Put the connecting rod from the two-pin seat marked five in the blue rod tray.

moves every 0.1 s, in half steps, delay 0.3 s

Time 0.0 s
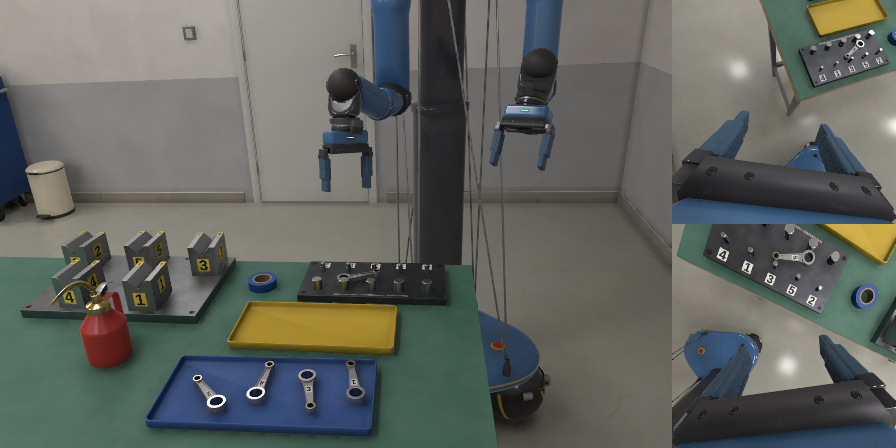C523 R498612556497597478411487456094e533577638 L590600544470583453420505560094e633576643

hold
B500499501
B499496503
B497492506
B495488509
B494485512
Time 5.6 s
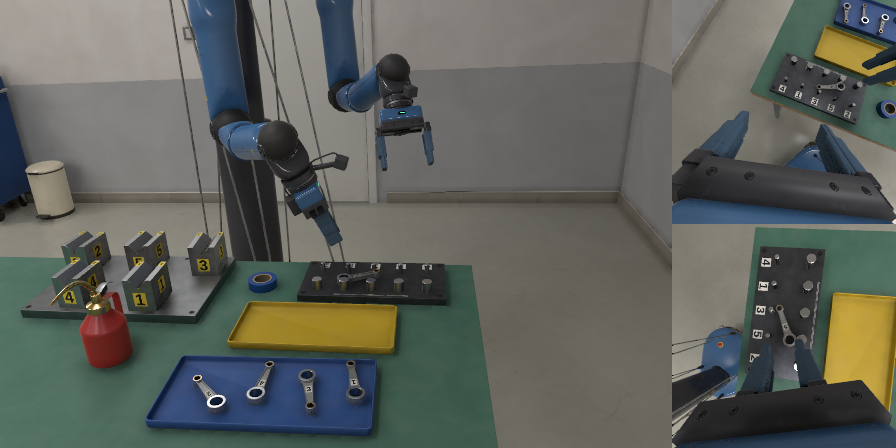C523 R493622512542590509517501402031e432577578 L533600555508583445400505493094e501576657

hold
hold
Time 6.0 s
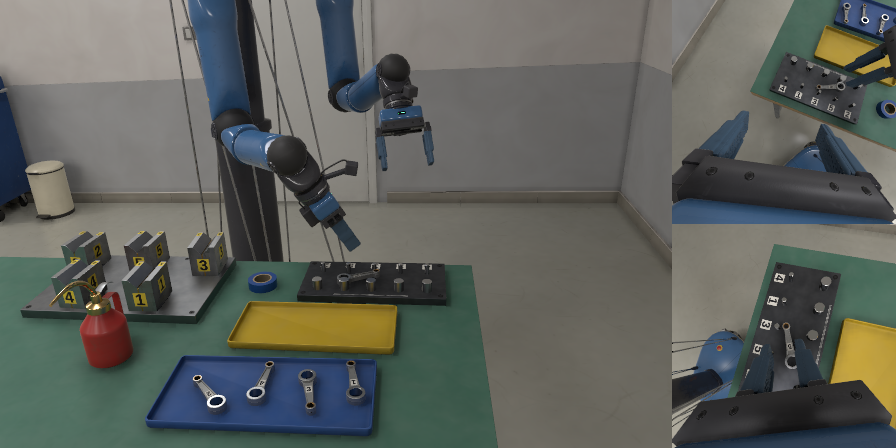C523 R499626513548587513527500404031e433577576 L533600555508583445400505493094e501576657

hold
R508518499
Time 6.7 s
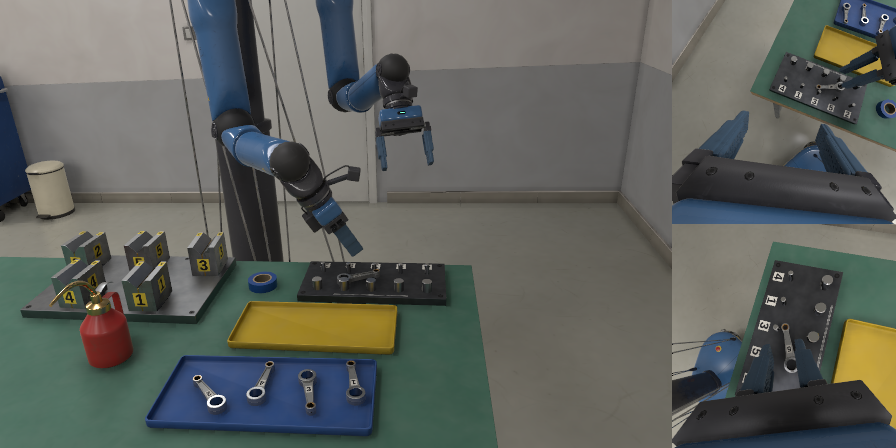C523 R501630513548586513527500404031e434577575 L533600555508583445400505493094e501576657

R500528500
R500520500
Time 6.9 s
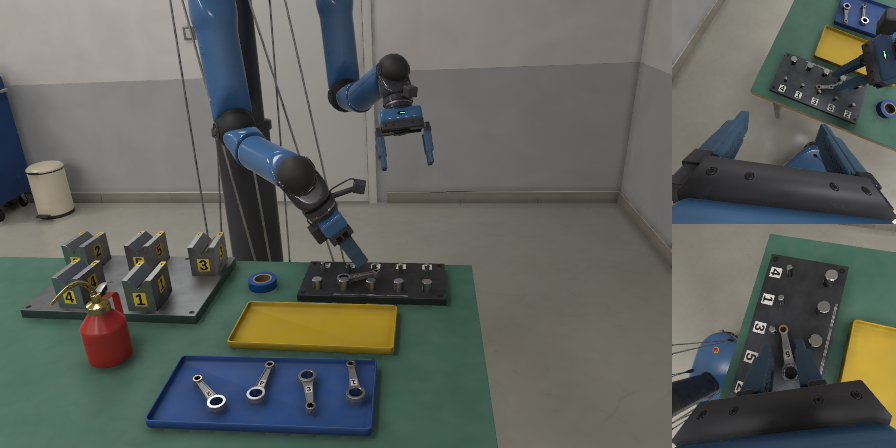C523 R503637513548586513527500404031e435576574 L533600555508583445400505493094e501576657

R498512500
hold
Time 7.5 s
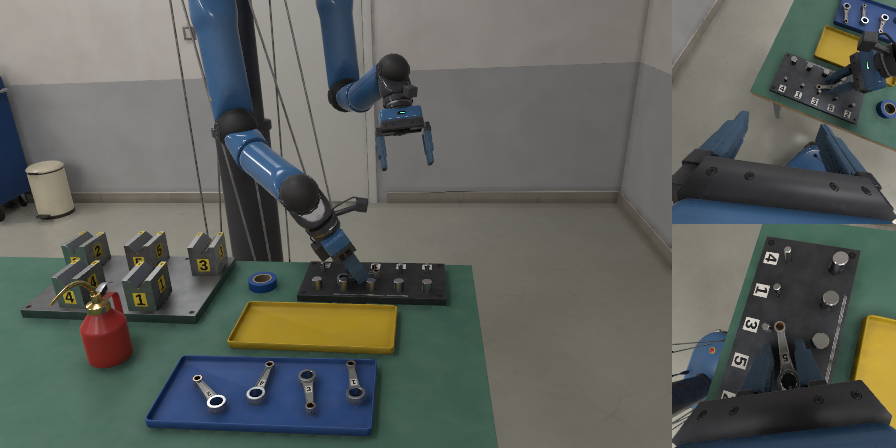C523 R503645513548586513527500404031e436576572 L533600555508583445400505493094e501576657

hold
hold
hold
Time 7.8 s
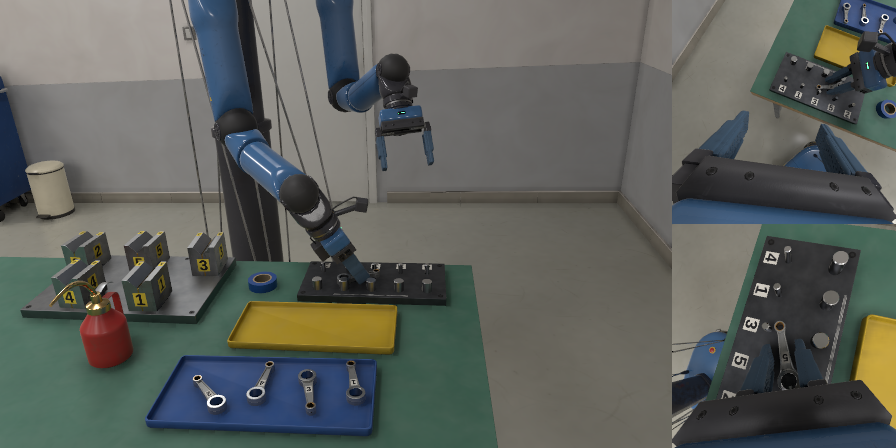C523 R503645513548587514527500404031e436576572 L533600555508583445400505493094e501576657

hold
R500494500
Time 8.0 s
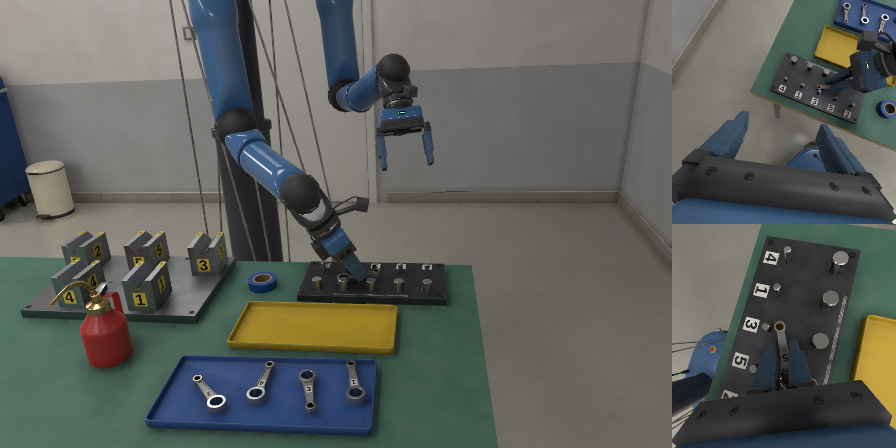C523 R503644513548587514527500404015e436576572 L533600555508583445400505493094e501576657

R500482500
R500470502
R500460502
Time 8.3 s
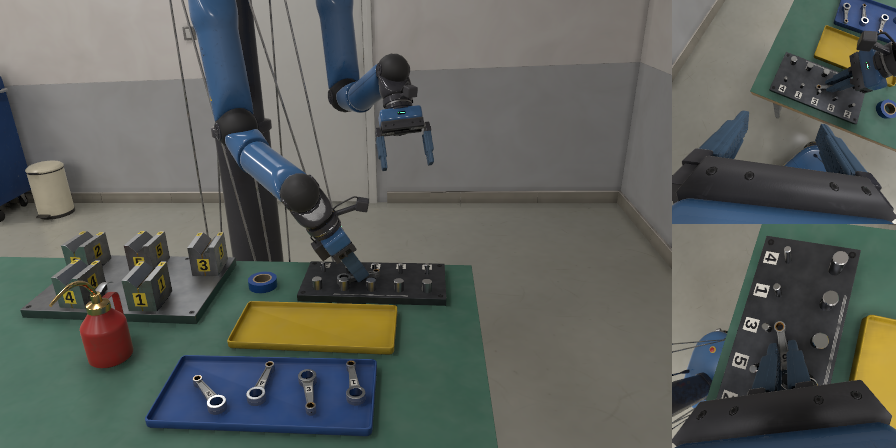C523 R503644513548587514527500404014e436576572 L533600555508583445400505493094e501576657

R500456500
R500458500
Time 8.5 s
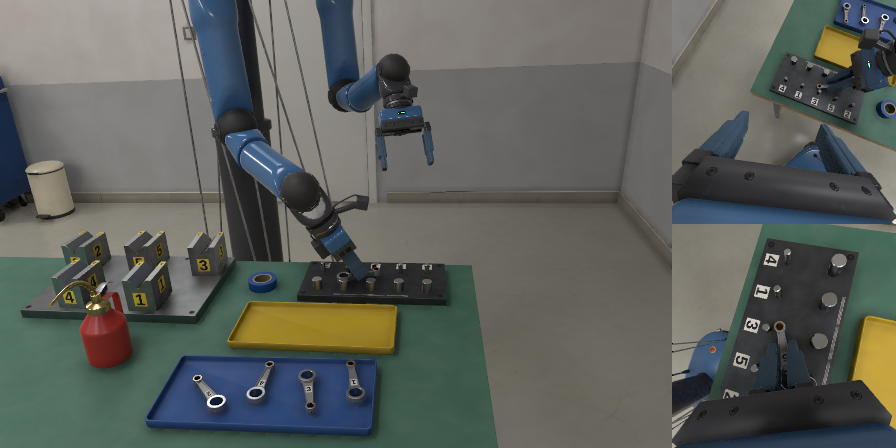C523 R503643513548587513527500404014e436576573 L533600555508583445400505493094e501576657

R500470500
hold
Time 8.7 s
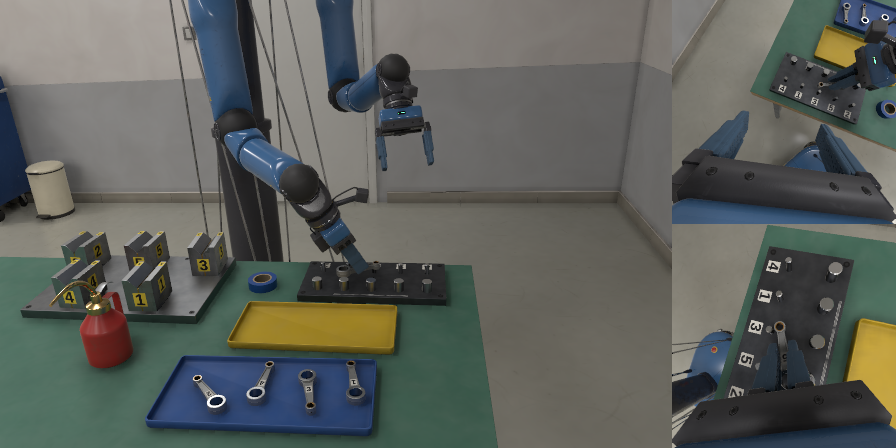C523 R503638513548587513527500404014e435576573 L533600555508583445400505493094e501576657

R500498500
hold
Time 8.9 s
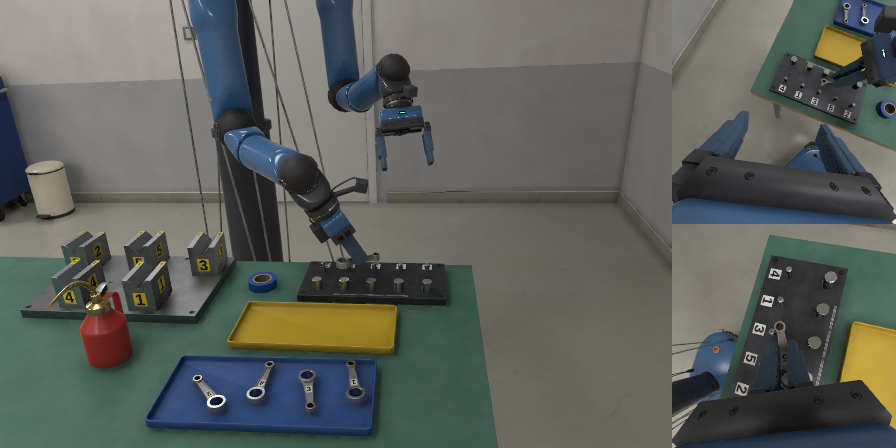C523 R503634513548587513527500404014e435576574 L533600555508583445400505493094e501576657

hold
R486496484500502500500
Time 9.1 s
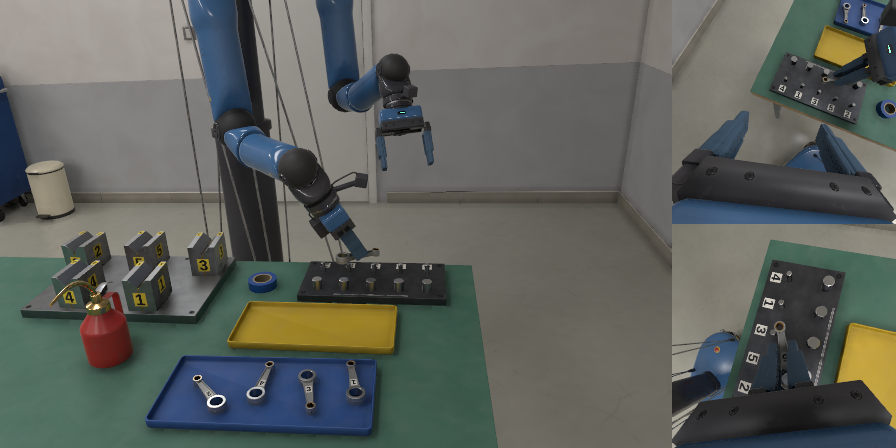C523 R503632513548587513527500404014e435576574 L533600555508583445400505493094e501576657

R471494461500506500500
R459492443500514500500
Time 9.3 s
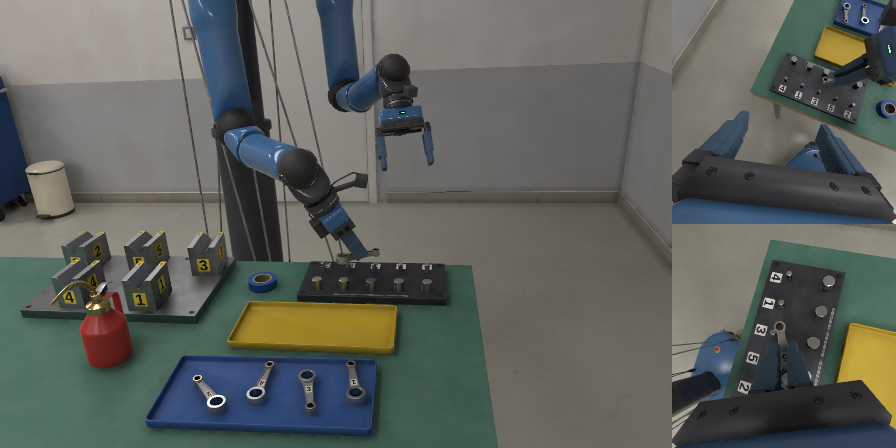C523 R503632513548587514527500404014e435576574 L533600555508583445400505493094e501576657

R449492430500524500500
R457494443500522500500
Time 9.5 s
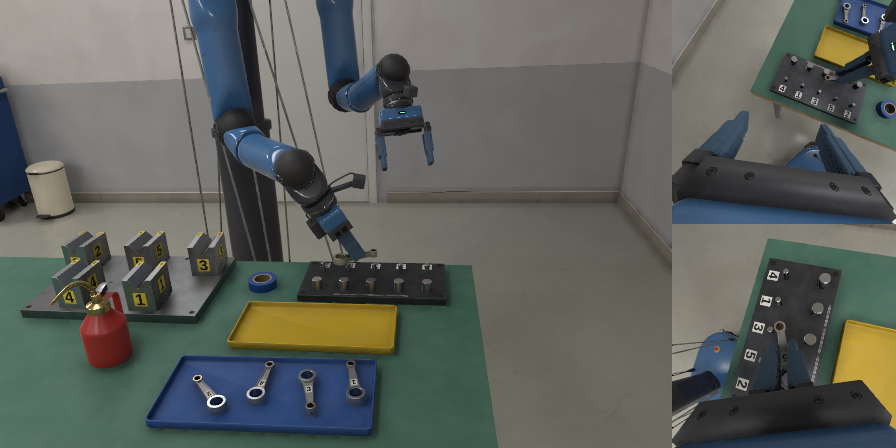C523 R501631510548587513526500403009e435576573 L533600555508583445400505493094e501576657

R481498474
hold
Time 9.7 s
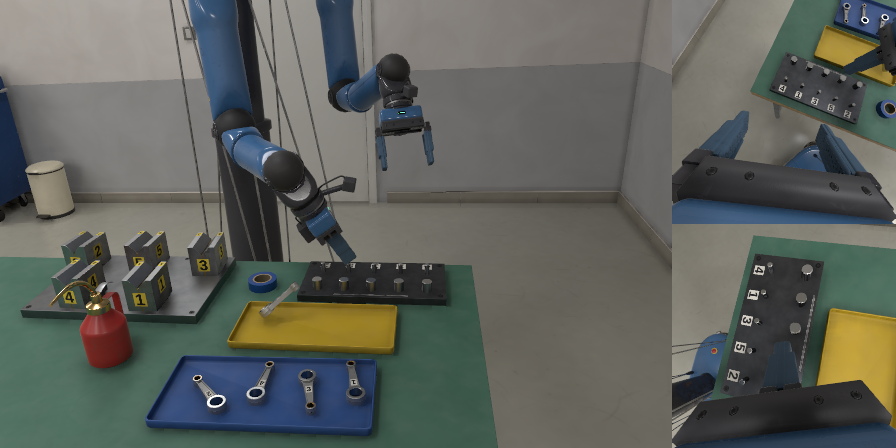C523 R496631503549587510519500402000e435576571 L533600555508583445400505493094e501576657

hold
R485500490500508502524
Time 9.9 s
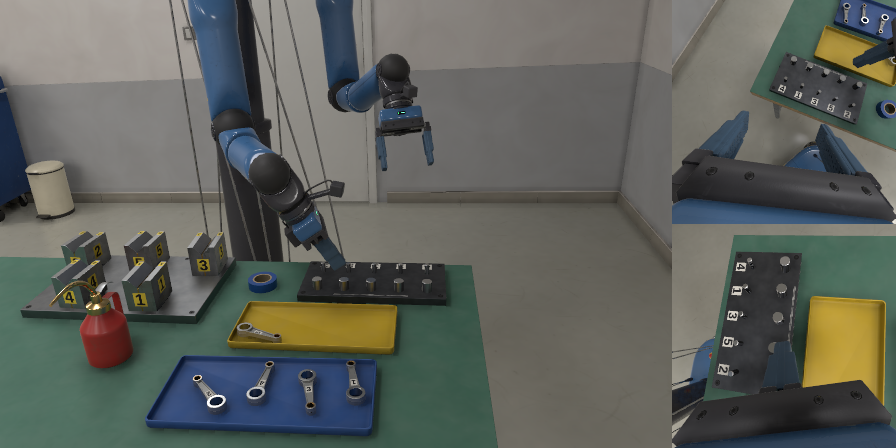C523 R492630497550586506512501401000e435576569 L533600554508583445400505493094e501576657

R465500474500518502500
R447498460500526502500
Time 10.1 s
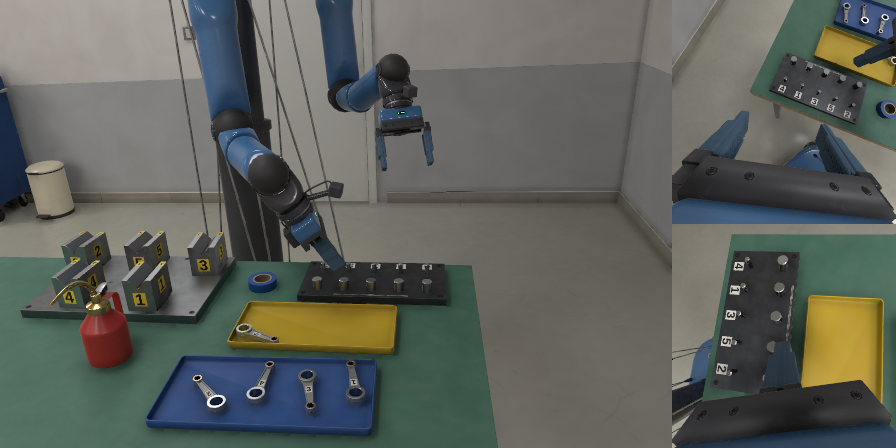C523 R492630497550587506512501401000e435576568 L533600555508583445400505493094e501576657

R434498452500534504500
R425498447498538502500
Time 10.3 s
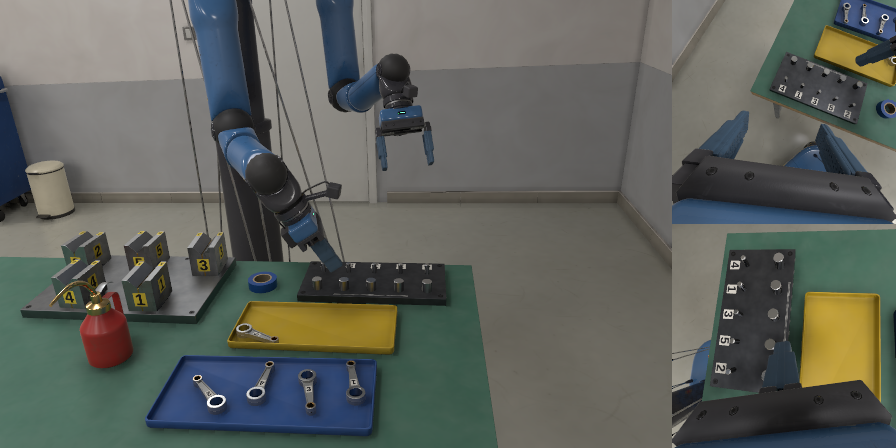C523 R489630496549587504507501400000e435576568 L533600555508583445400505493094e501576657

R423498447498538502500
R425498447498538502500
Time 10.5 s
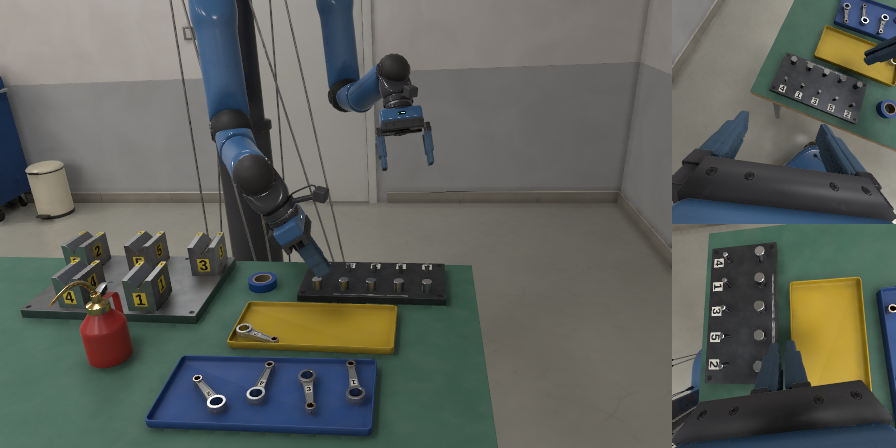C523 R483630491549587499496501400017e434576569 L533600555508583445400505493094e501576657

R425498445498538500500
R429502448498536498500
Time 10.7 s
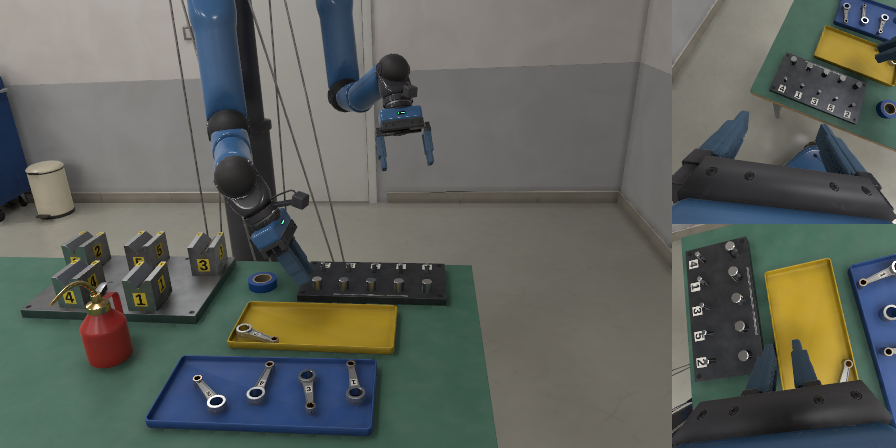C523 R474630485547588491481501402024e432576568 L533600555508583445400505493094e501576657

R436504453498534498500
R449504464498526498500
